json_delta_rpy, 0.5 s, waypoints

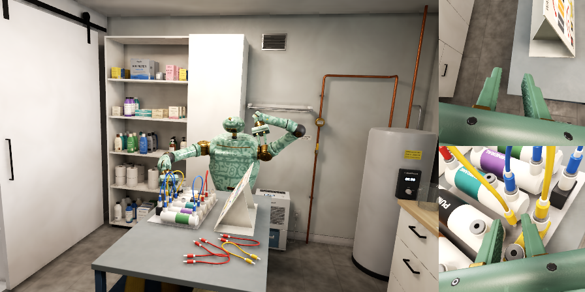R 740 -251 84, 63 51 -58, 67 -74 7, 26. L 372 223 359, 63 21 -75, -6 -95 -31, 28. Base. Camera 2199 302 642, -97 -19 -17, -20 98 4

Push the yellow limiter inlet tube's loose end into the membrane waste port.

{"right": {"position": {"x": 16.5, "y": 17.1, "z": -15.4}, "rotation": {"roll": -2.8, "pitch": -2.0, "yaw": 3.2}}, "left": {"position": {"x": -0.2, "y": 0.2, "z": -0.1}}, "base": {"forward": 0.0, "left": 0.1, "turn_left": 0.0}}
